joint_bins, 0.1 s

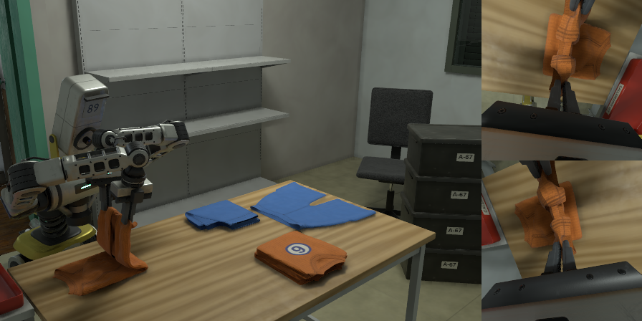R joints 125 24 -104 82 -51 106 -107, 414 -113 174, -22 -6 -97, 26 96 -12, 6. L joints 121 6 -79 101 116 -89 85, 290 -82 175, 9 -15 -98, -26 -96 12, 6. Torso joints 229. Base. Camera 1437 -1025 778, -54 79 -30, 83 56 0

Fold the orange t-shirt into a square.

129 118 128 118 130 129 128 13 128 136 130 132 129 124 125 12 128 128 128 128
